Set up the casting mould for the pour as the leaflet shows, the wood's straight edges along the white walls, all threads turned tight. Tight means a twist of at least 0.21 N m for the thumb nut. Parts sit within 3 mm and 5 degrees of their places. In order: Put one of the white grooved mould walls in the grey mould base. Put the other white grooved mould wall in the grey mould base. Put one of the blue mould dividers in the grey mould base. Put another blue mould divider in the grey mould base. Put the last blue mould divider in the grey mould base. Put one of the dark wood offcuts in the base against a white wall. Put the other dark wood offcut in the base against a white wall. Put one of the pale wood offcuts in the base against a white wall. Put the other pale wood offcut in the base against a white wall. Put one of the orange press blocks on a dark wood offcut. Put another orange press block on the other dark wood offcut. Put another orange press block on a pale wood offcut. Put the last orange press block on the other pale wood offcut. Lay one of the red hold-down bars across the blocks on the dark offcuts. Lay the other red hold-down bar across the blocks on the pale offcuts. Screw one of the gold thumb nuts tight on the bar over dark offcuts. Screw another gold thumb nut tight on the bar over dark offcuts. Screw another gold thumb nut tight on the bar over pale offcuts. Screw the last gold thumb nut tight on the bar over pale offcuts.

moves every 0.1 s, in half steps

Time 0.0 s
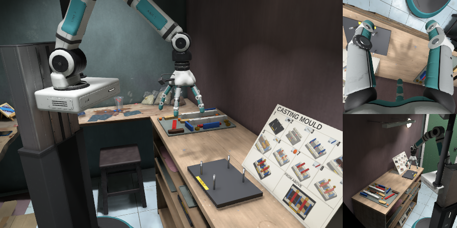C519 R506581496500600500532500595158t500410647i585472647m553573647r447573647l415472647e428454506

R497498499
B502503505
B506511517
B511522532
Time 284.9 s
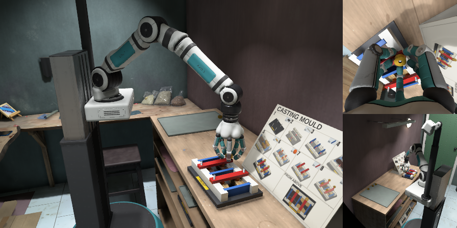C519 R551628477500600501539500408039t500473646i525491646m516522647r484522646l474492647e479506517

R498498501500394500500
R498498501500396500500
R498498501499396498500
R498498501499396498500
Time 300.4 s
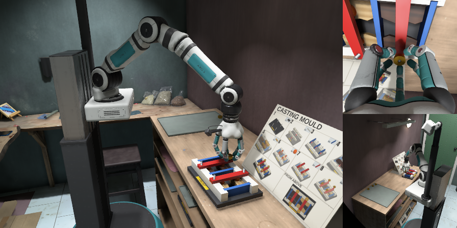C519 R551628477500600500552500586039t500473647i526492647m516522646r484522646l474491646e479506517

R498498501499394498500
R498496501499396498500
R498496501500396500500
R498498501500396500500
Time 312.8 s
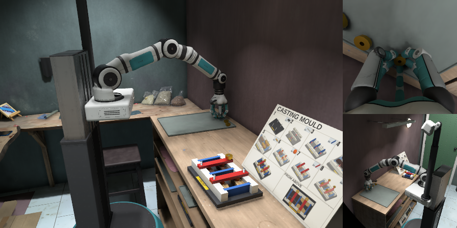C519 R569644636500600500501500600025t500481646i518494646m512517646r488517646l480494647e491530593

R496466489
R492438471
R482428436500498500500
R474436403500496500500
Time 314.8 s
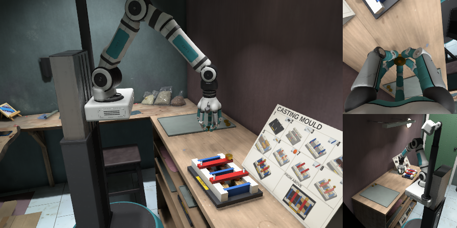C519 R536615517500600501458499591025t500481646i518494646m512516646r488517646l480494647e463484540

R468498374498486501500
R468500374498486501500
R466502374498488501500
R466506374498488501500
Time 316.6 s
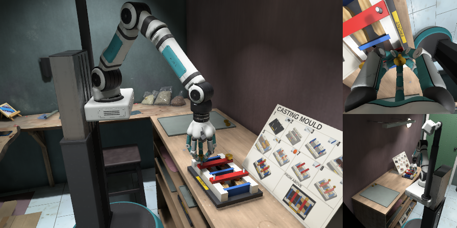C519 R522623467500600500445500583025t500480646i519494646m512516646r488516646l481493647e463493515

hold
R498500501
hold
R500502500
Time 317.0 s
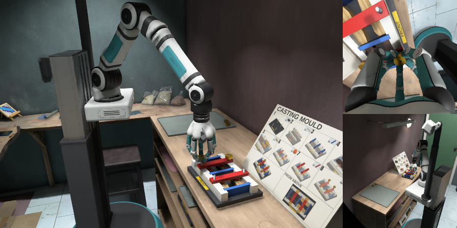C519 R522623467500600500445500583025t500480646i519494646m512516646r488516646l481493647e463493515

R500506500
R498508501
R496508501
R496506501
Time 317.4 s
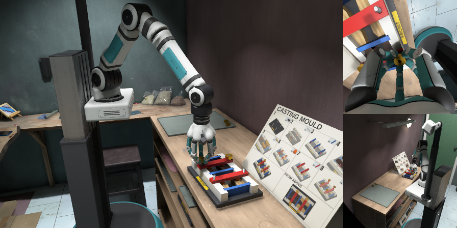C519 R522625467500600500445500583025t500480646i519494646m512516646r488516646l481493647e464494514

R498506501
R498508501
R498508501
R498506501
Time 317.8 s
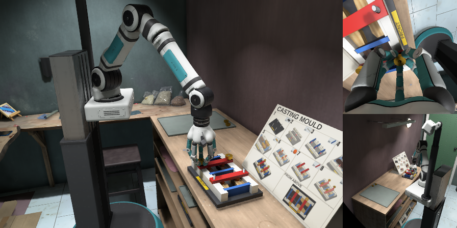C519 R523627466500600500445500583025t500480646i519494646m512516646r488516646l481493646e464495514

hold
R498498501
hold
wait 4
R498498501500506500500
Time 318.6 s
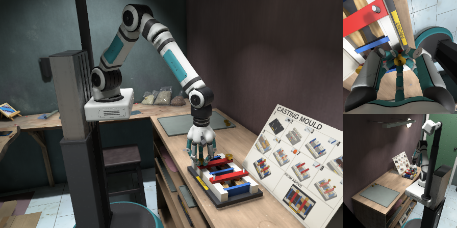C519 R523627466500600500445500583025t500480646i519494646m512516646r488516646l481493646e464495514

R498498501500544500500
R498498501500584500500
R498498501500600500500
R496498501502604499500
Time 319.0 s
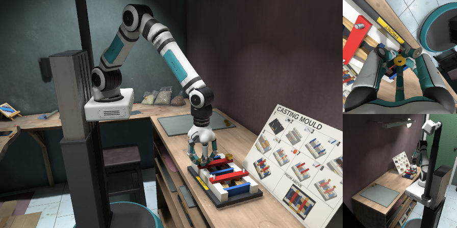C519 R522627466500600500493500600025t500480646i519494646m512516646r488516646l481493646e464495514

R496498501502606499500
R496498501500606500500
R496498501500604500500
R497498503500604500500
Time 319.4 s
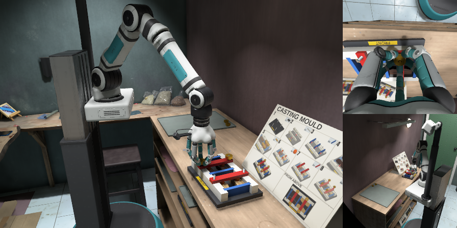C519 R522627467500600500560500580025t500480646i519493646m512516646r488516646l481493646e464495514

R497498503500604500500
R499498503502604499500
R499498503502606499500
R499498503500606500500t500510495i488506493m490488492l516505491
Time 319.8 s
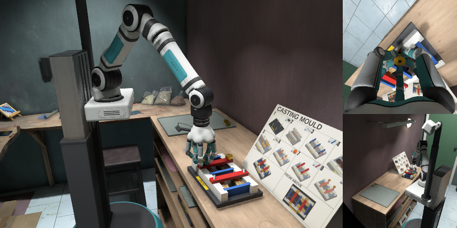C519 R522627467500600500600500503025t500480646i519493646m512516646r488516646l481493646e464495514

R499498503500604500500
R499498503502604499500
R499498503502606499500
R499498503500606500500
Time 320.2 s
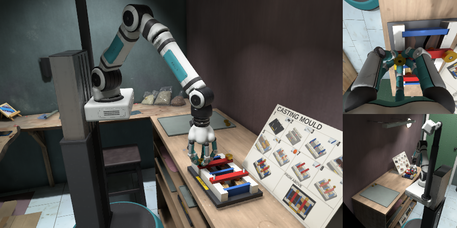C519 R523627467500600500579500438025t500480646i519494646m512516646r488516646l481494646e465495514

R499498503500604500500
R499498503500604500500
R499498503500606500500
R499498503499606498500
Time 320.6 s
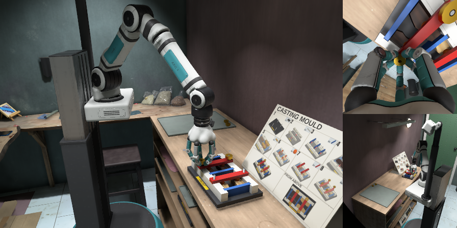C519 R523627467499600500501500400025t500481646i519494646m512517646r488517646l481494646e465495514

R499498503499604498500
R498498501502604499500
R500498500502606499500
R498498501500606500500
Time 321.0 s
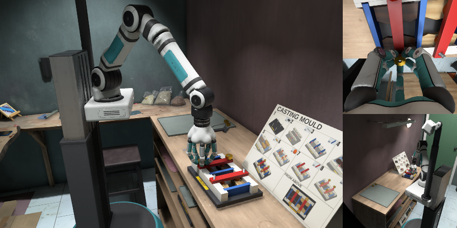C519 R523627467500600501429500430025t500481646i519494646m512517646r488517646l481494646e465495513

R498498501497604499500
R498498501499604498500
R498498501500604500500
R498498501500606500500
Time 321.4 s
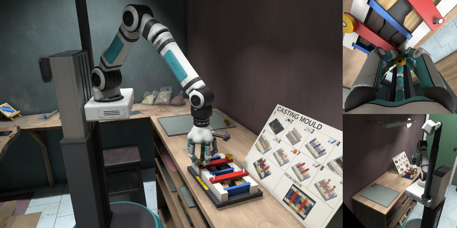C519 R523627467500600500400500502024t500480646i519494646m512517646r488517646l481494646e465495513

R498498501500586500500t500505498i493504497m495493496r504492496l509503496
R498498501500546500500t500501500i499500500m499499500r500499500l501500500
Rt500499500i501500500m500501500r500501500l499500500
hold
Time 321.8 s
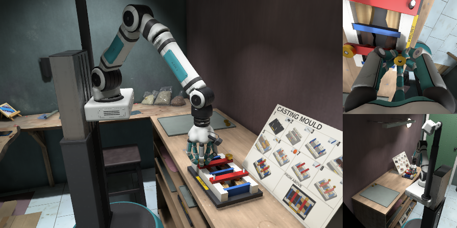C519 R523627466500600500409500542027t500479647i520493647m513518647r488518647l479494647e465495513

R498500501t500499499i501500499m500501499r500500499l500500499
Rr499500499l499499499
Rt500495500i504499500m502503500r497503500l496498500
Ri505499500m503504500r496504500l495498500
hold
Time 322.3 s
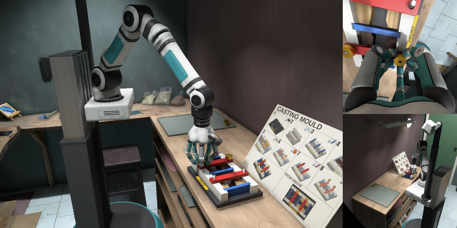C519 R523627466500600500409500541033t500476646i522493646m514520646r486520646l477492646e465495513

R498498501500484500500t500498500
R498498501500444500500
R498498501500410500500
R498498501499396498500m500499500
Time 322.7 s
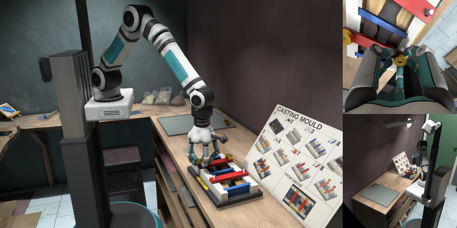C519 R523627466500600500400500504039t500473646i526492646m516522646r484522646l474491646e465495513

R496498501499394498500
R496498501500396500500
R498498501500396500500
R498498501500394500500
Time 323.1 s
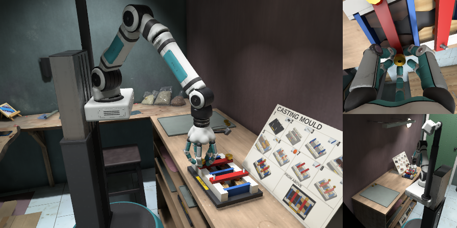C519 R523627466500600500428500431039t500473646i526492646m516522646r484522646l474491646e465495513

R498498501500394500500
R498498501500396500500
R498498501500396500500
R496498501500396500500
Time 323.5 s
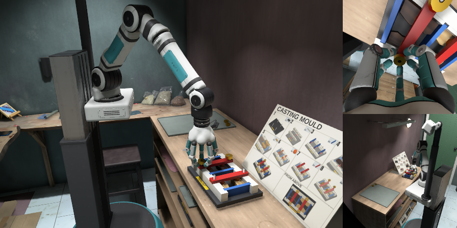C519 R523627466500600500499500400039t500473646i526492646m516522646r484522646l474491646e465495513

R496498501500396500500
R498498501500394500500
R499498503499394498500
R499498503499396498500
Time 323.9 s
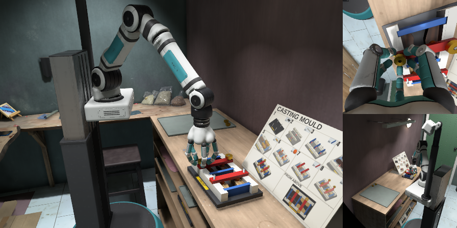C519 R523628467500600501571500430039t500473646i526492646m516522646r484522646l474491646e465495513

R498496501498396501500
R498498501498394501500
R498498501500394500500
R498498501500396500500
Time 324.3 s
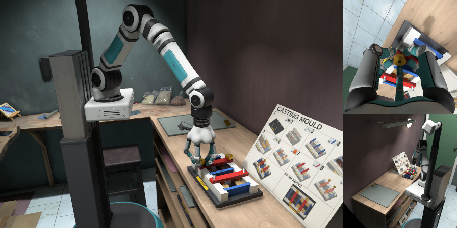C519 R523627467500600500600500493039t500473646i526492646m516522646r484522646l474491646e465495513

R498498501500396500500
R498498501500396500500
R498498501500396500500
R498498501497396499500
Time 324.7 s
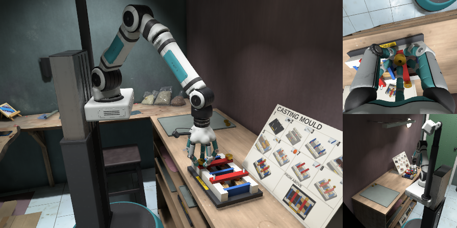C519 R523627466500600501568500573039t500473646i526492646m516522646r484522646l474491646e465495513

R498498501497394499500
R496498501500394500500
R498498501500396500500
R498498501500396500500
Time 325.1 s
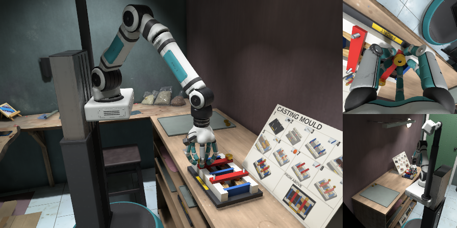C519 R522627466500600500504500600039t500473646i526492646m516522646r484522646l474491646e465495513

R499498503500396500500
R498498501500426500500t500503500i497501500m497497500r502497500l503501500
R498498501499468498500t500504500i496501500l504501500
R496498501499492498500t500504500i496501500m497496500r502497500
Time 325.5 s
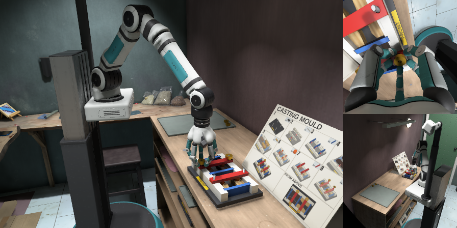C519 R523627466500600500444500583034t500475646i524493646m514520647r485521646l476492646e465495513

Rt500504500i496501500m497496500r503497500l504502500
R498498501t500504500i496501500m497496500r502497500l504502500
Rt500504500i496501500m497496500r502497500l504502500
R498498501500502500500t500499500i499500500m500500499r502496500l501500500
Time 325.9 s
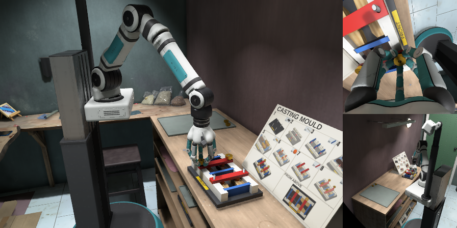C519 R523627466500600500444500583028t500479647i521493647m512517647r487518646l479493647e465495513

R498498501500532500500t500501499i498500499m498497498r501499499l502500499
R498498501500574500500t500506497i492502496m494492495r504495496l508502496
R498498501500598500500t500510495i487505493m491488493r506490493l513504493
R498498501500604500500t500511495i485506492m490487492r507488493l515504492
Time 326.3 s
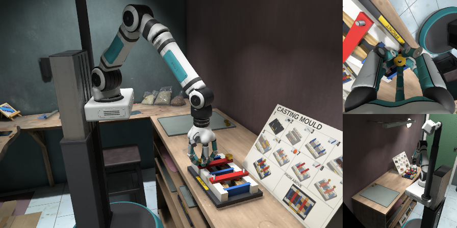C519 R522627467500600500487500599025t500480646i519493646m512516647r488517646l480494646e465495513

R498498501500606500500m490487492r507488493l515504492
R498498501500606500500
R498498501500604500500
R498496501500604500500
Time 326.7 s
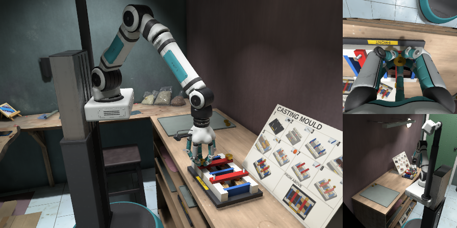C519 R522628467500600500562500578024t500480646i519493646m512516647r488517645l480494646e465495513

R498496501502606499500
R498498501502606499500
R498498501500604500500
R498496501500604500500
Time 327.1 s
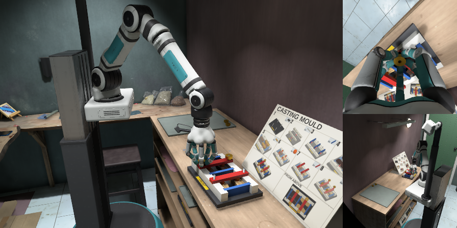C519 R522628467500600501598500520024t500480646i519493646m512516647r488517645l480494646e465495513

R498496501500606500500i487507492
R498498501500606500500
R498498501500604500500
R498496501500604500500
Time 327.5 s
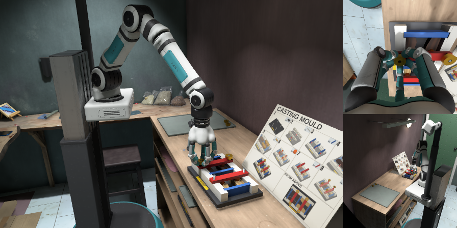C519 R523628467500600500576500436024t500480646i519494646m512516647r488517646l480494646e465495513

R498498501500604500500
R497498499500606500500
R497496499499606498500r506487493l515505492
R498498501499604498500
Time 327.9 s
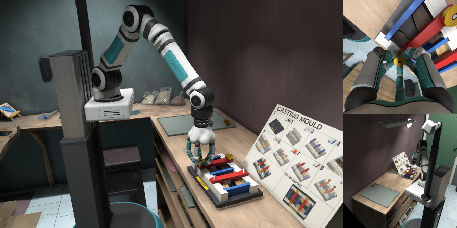C519 R523628467500600500507500400024t500480646i519494646m511516647r488517645l480494646e465495513

R498498501500604500500
R498496501500606500500
R496498501500606500500
R496498501500604500500
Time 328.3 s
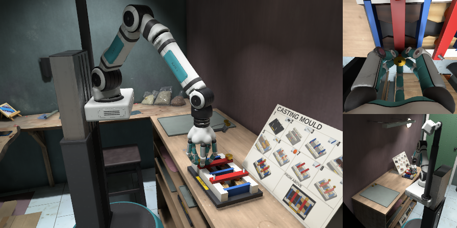C519 R523628467500600500433500426024t500480646i519494646m511516647r488516645l480494646e465495513

R496496501500604500500
R496498501500606500500
R496498501500606500500
R498496501500604500500
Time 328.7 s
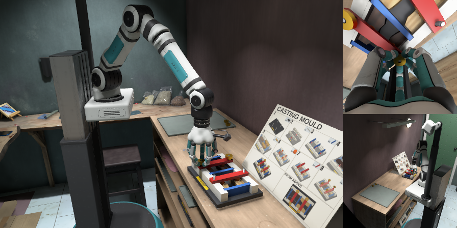C519 R523628466500600500400500496024t500480646i519494646m511516647r488516645l480493646e465495513

R498498501500594500500t500507497i490505495m494490495r505492496l510504495
R498498501499558498500t500502499i497501499m498497499r501497499l503501499
R499496503499522498500t500499500i501500500m501500500r500500499l500499500
R499498503500504500500r499500500l500499500
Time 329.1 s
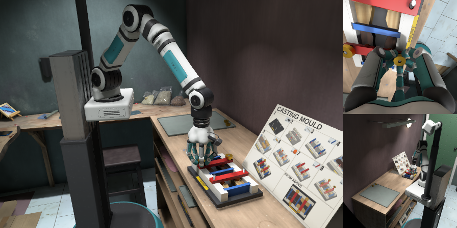C519 R522628466500600500409500541027t500479647i520493647m512517647r487517646l479493647e465495513

R498498501t500499499i501500499m500501499r499500499l500500499
R498498501m500501499r499501499l499500499
Rt500497500i503499500m501503500r498503500l497499500
Rt500496500i504499500m502504500r497503500l496498500
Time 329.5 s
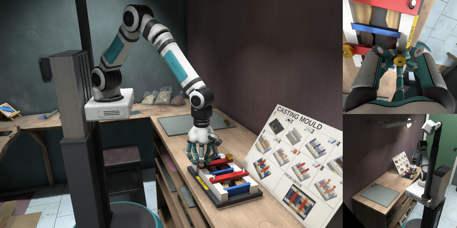C519 R523628466500600500409500541030t500477646i521493646m513518647r486519645l478493646e465495513

R498498501500472500500m502503500r498502500l497499500
R498498501500430500500t500498500m502502500r499501501
R498498501500404500500
R498498501500396500500t500499501r500501501
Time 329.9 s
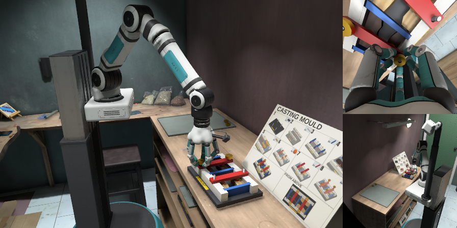C519 R523628466500600500400500498037t500474646i525492646m515522647r484521646l475492646e465495513

R496498501500394500500
R496498501500394500500i501500500l499500500
R498498501499396498500
R498498501499396498500
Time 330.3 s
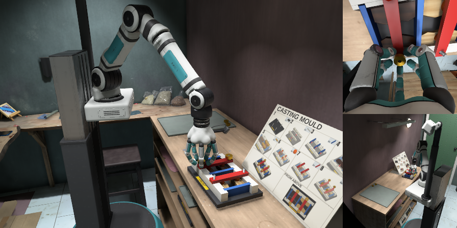C519 R522628466500600500432500426038t500473647i525492646m515522647r484522646l475492646e465495513

R498498501500396500500
R498498501500396500500
R498498501500394500500
R498498501500394500500
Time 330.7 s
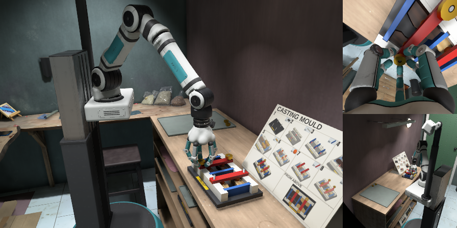C519 R522628466500600500516500401038t500473647i526492646m515522647r484522646l474492646e465495513

R498498501498396501500
R498498501498396501500
R499498503500396500500
R499498503500396500500
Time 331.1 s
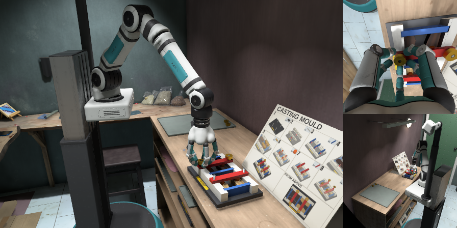C519 R523628467500600500582500442038t500473647i526492646m515522647r484522646l474492646e465495513

R498498501500394500500
R498498501500394500500
R498498501500396500500
R498498501500396500500
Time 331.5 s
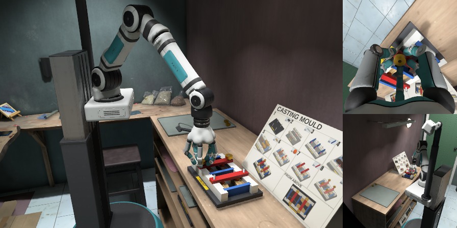C519 R523628467500600500598500519038t500473647i526492646m515522647r484522646l474492646e465495513

R498498501500396500500
R498498501500396500500
R498498501499394498500
R498498501499394498500
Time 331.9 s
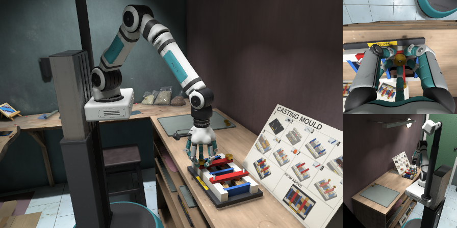C519 R523628466500600501563499578038t500473647i526492646m515522647r484522646l474492646e465495513

R498496501498396501500
R498498501498396501500
R499498503500396500500
R496498501500396500500
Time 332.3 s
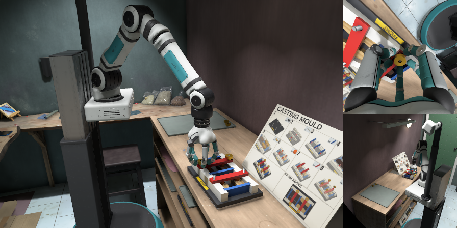C519 R523628467500600500479500598038t500473647i526492646m515522647r484522646l474492646e465495513

R496498501499402498500t500503500i499500501m499498500r501499501l501500501
R498498501499438498500t500506500i496501501m497495500r503496501l504501501
R498498501500476500500i496501500r503496500
Rt500506500i494502500m497495500r504494500l506502500
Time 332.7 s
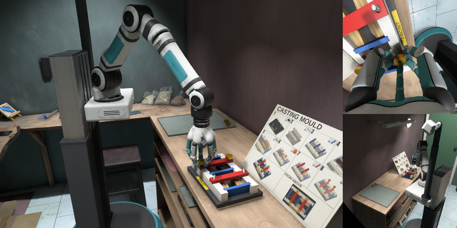C519 R522628466500600500444500583030t500478647i523492647m513518647r486519647l477492647e465495513

Rt500506499i494502499m497495499r504494499l506502499
Rt500501499m499499499r501499499l506502499
Rt500504498m497497498r503496497l504501498
R498498501500508500500t500508496i492503495m494492495r506491494l509503495
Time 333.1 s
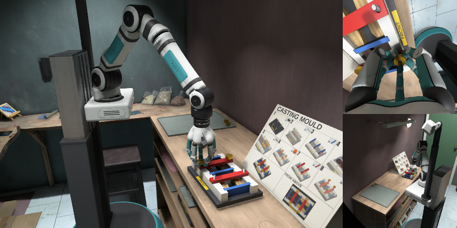C519 R523628466500600500444500583026t500480647i520493647m513517647r488517647l480493647e465495513

R498498501500544500500t500512494i486504492m491487492r510486492l514505492
R498498501500584500500t500513494i485505491m490486491r510485491l515505491
R498496501500602500500l515505492
R498496501500606500500r509485491
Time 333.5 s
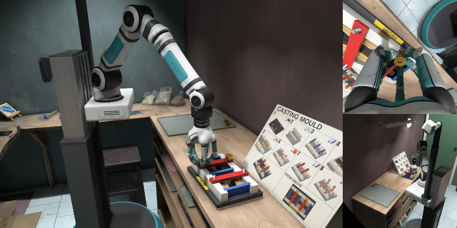C519 R523628466500600500503500600024t500481647i519493646m512516647r489517647l481494646e465495513

R498496501500606500500
R499496503500604500500
R499496503500604500500
R498496501500606500500
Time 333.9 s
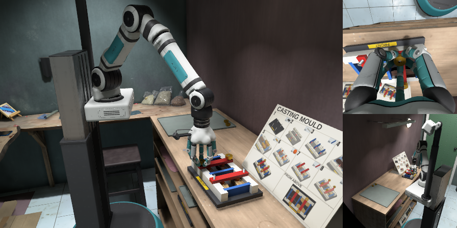C519 R522628466500600500574500567024t500481647i519493646m512516646r489517647l481494646e465495513

R498496501500606500500
R498496501500604500500
R498496501500604500500
R498496501499604498500i486506492m489487491r508484491l514504492
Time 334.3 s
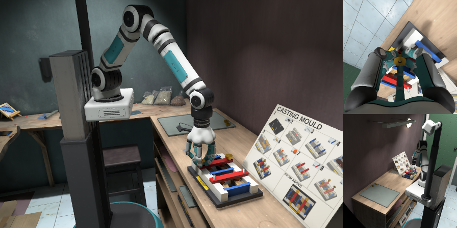C519 R522628467500600500600500494024t500481647i519493646m512516646r489517647l481494646e465495513

R498496501499606498500
R498496501502606499500
R498496501502604499500
R498496501500604500500
